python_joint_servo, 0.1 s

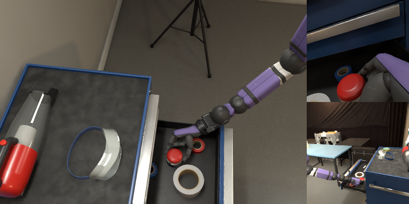R joints -36 -4 71 4 -4 69, 404 312 710, 23 79 -57, 96 -27 1, 34, tips 19 8 123, 16 83 123, 7 32 70, -8 29 64, -17 31 56. Torso joints 304. Camera 434 792 1848, 6 -53 -85, -99 -12 0
arm.servo_j([-0.637, -0.067, 1.243, 0.077, -0.074, 1.204])
arm.gripper.move(0.034)
arm.move_thumb(0.019, 0.008, 0.123)
arm.move_index(0.016, 0.083, 0.123)
arm.move_middle(0.007, 0.032, 0.070)
arm.move_ring(-0.008, 0.029, 0.064)
arm.move_little(-0.017, 0.031, 0.056)
torso.move(0.304)

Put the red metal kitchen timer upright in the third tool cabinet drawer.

arm.servo_j([-0.630, -0.078, 1.272, 0.070, -0.095, 1.199])
arm.gripper.move(0.039)
arm.move_thumb(0.018, 0.004, 0.122)
arm.move_index(0.016, 0.087, 0.123)
arm.move_middle(0.007, 0.033, 0.071)
arm.move_ring(-0.008, 0.029, 0.065)
arm.move_little(-0.017, 0.031, 0.057)
